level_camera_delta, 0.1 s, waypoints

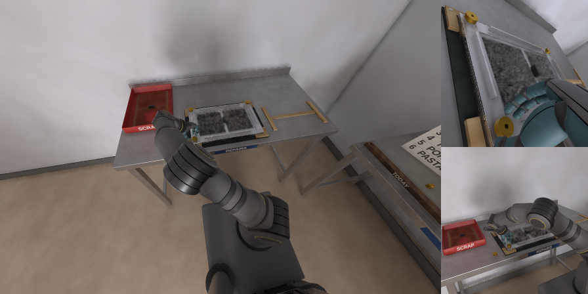R -147 573 480, 0 100 0, 68 0 73, 32, tips 11 18 104, 22 60 105, 6 64 106. Base. Head -12 54. Camera 630, 0 81 58, 100 0 0

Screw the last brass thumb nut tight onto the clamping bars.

R460500490500479500512t501493501i499508500m500504500 B499501500 E495499
